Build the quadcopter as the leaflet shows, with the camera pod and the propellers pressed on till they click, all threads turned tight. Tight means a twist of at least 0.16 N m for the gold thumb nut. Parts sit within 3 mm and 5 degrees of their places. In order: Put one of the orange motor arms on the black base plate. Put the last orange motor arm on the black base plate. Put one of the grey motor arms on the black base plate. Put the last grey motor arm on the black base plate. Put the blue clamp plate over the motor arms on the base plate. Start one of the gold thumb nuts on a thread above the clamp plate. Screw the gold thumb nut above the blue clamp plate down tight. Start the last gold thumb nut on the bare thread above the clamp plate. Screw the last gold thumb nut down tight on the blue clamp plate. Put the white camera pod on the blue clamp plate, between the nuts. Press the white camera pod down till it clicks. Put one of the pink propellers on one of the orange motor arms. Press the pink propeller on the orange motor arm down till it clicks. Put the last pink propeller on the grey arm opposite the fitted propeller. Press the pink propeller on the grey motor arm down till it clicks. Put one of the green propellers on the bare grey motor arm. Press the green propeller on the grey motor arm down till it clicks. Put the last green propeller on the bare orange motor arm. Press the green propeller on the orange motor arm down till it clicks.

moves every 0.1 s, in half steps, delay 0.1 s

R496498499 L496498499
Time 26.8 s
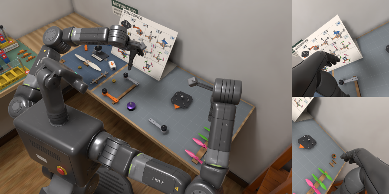C549 R563661374500600500545500589096t515488623i521606624m504606625r487607622l472604602e541666298 L486673455500600500455500411096t515512623i521394624m504394625r487393622l472396602e400643454

hold
R496504501
R493512502499502502500
R490522505501504504500e506522502
R484530509500506506500e506524502
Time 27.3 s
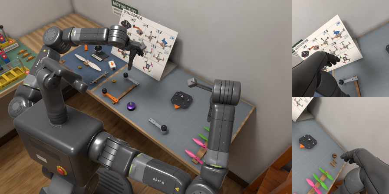C549 R563663375499600500546501589096t515488623i521606624m504606625r487607622l472604602e542667299 L486673455500600500455500411096t515512623i521394624m504394625r487393622l472396602e400643454

R478536514500506506500e509534505
R471542522499506508500e513538513
R464546530499504508500e518546521
R456546536500502506500e520540528
R448540542e518538534
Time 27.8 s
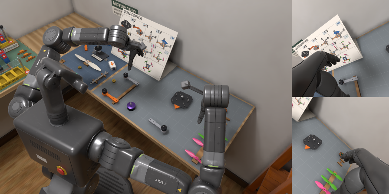C549 R557674380492600500550504587096t515488623i521606624m504606625r487607622l472604602e544675301 L486673455500600500455500411096t515512623i521394624m504394625r487393622l472396602e400643454

R440536545499500502500e520532541 Le503498497
R437530548500498500500e521524549
R435524550499496496500e520516547
R434520545500494494500e516508547
R437514538500494494500e513500538
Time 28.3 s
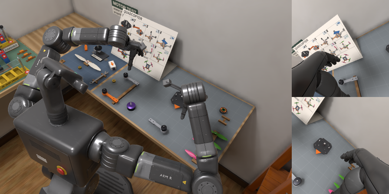C549 R542682392493600499549504587096t515488623i521606624m504606625r487607622l472604602e549683312 L486673455500600500455500411096t515512623i521394624m504394625r487393622l472396602e400643454

R444510530502496494500e509496537
R452506522503496492500e507496530
R461504516501496492500e506492521
R473500512
R483498507
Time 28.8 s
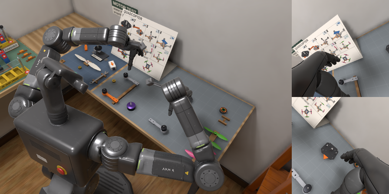C549 R531685398500600500546500589096t515488623i521606624m504606625r487607622l472604602e552683321 L486673455500600500455500411096t515512623i521394624m504394625r487393622l472396602e400643454

hold
L498498499
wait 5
R494496498
hold
hold
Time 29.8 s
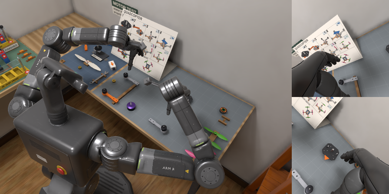C549 R530685399499600500545501589096t515488623i521606624m504606625r487607622l472604602e552682323 L487673455500600500455500411096t515512623i521394624m504394625r487393622l472396602e401643454

R496496499
hold
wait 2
Ri501500500r500487501l500497502
Ri502500500m501500500r500460494l502476507
Ri502500500m502500500r502440468l506444494
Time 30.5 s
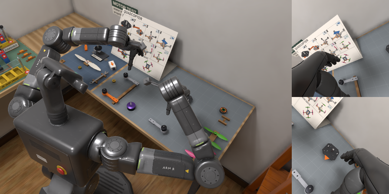C549 R529685399500600500545501589096t515488623i522605624m504606625r487597623l472602604e552682323 L486673455500600500455500411096t515512623i521394624m504394625r487393622l472396602e400643454

Rm502500500r503451451l507440465
Rr503478455l504465454
Rl501493468
Rl500501487
Rt500501500i500497501m500499500r500500497l501501495
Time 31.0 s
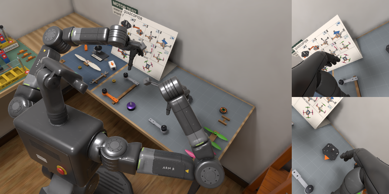C549 R529685399500600500545501589096t515488623i523606624m506606625r490540568l478539562e552682323 L486673455500600500455500411096t515512623i521394624m504394625r487393622l472396602e400643454

R483502507501486498500t500506501i500490501m500493500 L479502506500502500500
R464510519501466498500t500511501i500486501m500488500 L455510514500504500500
R440516533500444500500t500515501i501488500m500488500 L424518525500506500500
R425522540500428500500t500513500i501489500m500488500 L402524534500508500500
R417526546500418500500t500512500i500489500m500488500 L388526538500510500500e386532538
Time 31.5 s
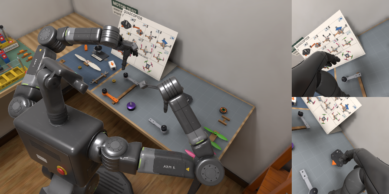C549 R522688403500600500520500598075t515502624i524590626m506593625r490540566l479539560e552683325 L477676458500600500452500412096t515512623i521394624m504394625r487393622l472396602e393645458

R414526547500414500500t500513500i500489500m500488500 L386526538500512500500e378534529
R415526545500414500500t500513500i500489500m500488500 L386526538500512500500e380538519
R417528546502414501500t500511500i500490500m500488500 L386528538500510500500e379544510
R417528546502416501500t500508500i500494500m500495500 L386530538500510500500e380548500
R416526548500416500500t500502500i500497500m500495500 L386528538500512500500e375548488
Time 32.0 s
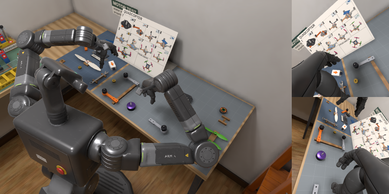C549 R501695415501600500448500586038t515520624i524572626m506574625r490540566l479539560e553691343 L449683468500600501444501417096t515512623i521394624m504394625r487393622l472396602e363655465

R415526545500416500500m500499500e470528614 L386528538497512501500e379548476
R415528545500414500500t501508499i499494499m500494499r500500499l500500499e458526619 L385528539497510501500e381548466
R417526546502416501500t500502500i500499500m500498500r499500500e448522616 L390526537500510500500
R417528546502414501500i500501500 L394526534500510500500
R417528546500414500500r500500501 L412522529500508500500
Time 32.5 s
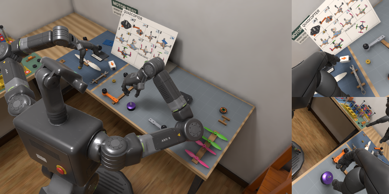C549 R480702427500600500404500529029t516525624i523568625m506569625r490540565l479539559e544698372 L421691478500600500436500423096t515512623i521394624m504394625r487393622l472396602e332667458

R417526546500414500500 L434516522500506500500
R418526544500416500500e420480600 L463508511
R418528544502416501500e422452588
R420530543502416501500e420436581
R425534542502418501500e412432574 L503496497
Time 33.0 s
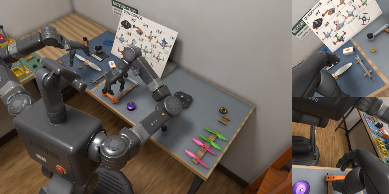C549 R459710439501600499410500456032t515523624i524570625m506570625r490540566l479539559e525696399 L409694483501600500433500425096t515512623i521394624m504394625r487393622l472396602e319673451

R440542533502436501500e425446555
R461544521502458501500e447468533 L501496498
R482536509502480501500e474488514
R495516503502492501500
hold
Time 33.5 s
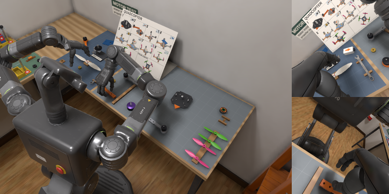C549 R448719446501600500435500424032t515523624i524570625m506570625r490540566l479539559e509685410 L409694483501600500434500425096t515512623i521394624m504394625r487393622l472396602e320673451

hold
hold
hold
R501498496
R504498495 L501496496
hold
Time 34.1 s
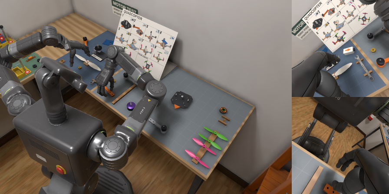C549 R447719446501600500436501423032t515523624i524570625m506570625r490540566l479539559e509685411 L409694483501600500434500425096t515512623i521394624m504394625r487393622l472396602e320673451

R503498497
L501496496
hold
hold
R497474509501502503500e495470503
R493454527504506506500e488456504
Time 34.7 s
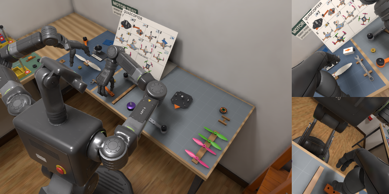C549 R448718447500600500435500424032t515523624i524570625m506570625r490540566l479539559e509683411 L409694482501600500434500425096t515512623i521394624m504394625r487393622l472396602e320673451

R482466559511514512500e473470512
R475500580513518517500e463500517
R481534563510516514500
R492546531506508506500
R498534506
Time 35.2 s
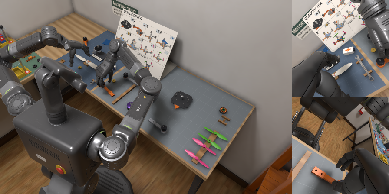C549 R443718460491599507428499431032t515523624i524570625m506570625r490540566l479539559e504681413 L409694483501600500434500425096t515512623i521394624m504394625r487393622l472396602e320673451

hold
hold
R501498496
hold
R501504498
R501516496502500501500
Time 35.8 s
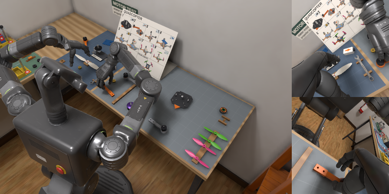C549 R443721461491599509427499431032t515523624i524570625m506570625r490540566l479539559e504684413 L409693482501600500434500425096t515512623i521394624m504394625r487393622l472396602e320673451

R499530496
R499538496503502499500
R501538498503502499500
R501532498
R501520498
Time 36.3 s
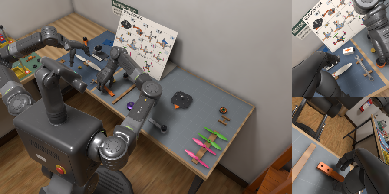C549 R443730461492599510427501432032t515523624i524570625m506570625r490540566l479539559e505689412 L409694482501600500434500425096t515512623i521394624m504394625r487393622l472396602e320673451

R501506496
hold
Rt500503500i500498500m500497500
Rt500509500i500492500m500492500
Rt500507500i500493500m500494500
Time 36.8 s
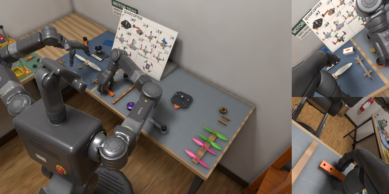C549 R443731461491599510427501432031t515524624i523570625m506569625r490540566l479539559e505689412 L409693482501600500434500425096t515512623i521394624m504394625r487393622l472396602e320673451

Rt501514496i499492498m500494497r500501499
Rt503531487i498484494m499485493r500500497l500500498
Rt506543475i497477491m499478489r500500497
Rt506542473i497476489m499477488r500500497l501500497
Rr500500497
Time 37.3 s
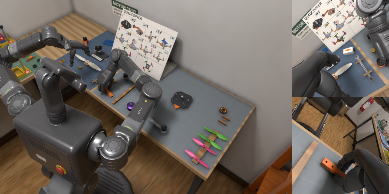C549 R443731461491599510427500432008t516538622i523562624m505560624r490540564l479539558e505690412 L409694482501600500434500425096t515512623i521394624m504394625r487393622l472396602e320673451

Ri497475489r500500497l501501498
Rt505539475i497476489r500500497l500500498
Rt505537477i498477490m499479489r500500497l500500498
R501494498t504534480i497480491m499481490l500500498e500490500
R501488498t504532482i493484493m499483491r500501498l500501498
